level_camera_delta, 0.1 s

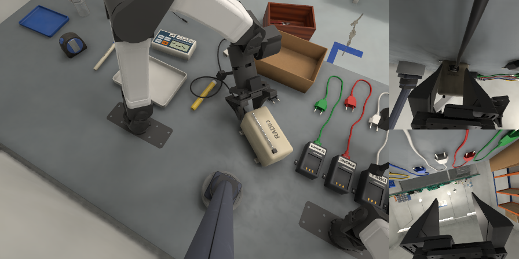R 502 481 243, 35 38 86, -92 -4 39, 75. L 151 563 302, 29 68 -67, 93 -3 37, 50. Camera 590, 0 91 41, 100 0 0

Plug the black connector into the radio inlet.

L497499499500501501500
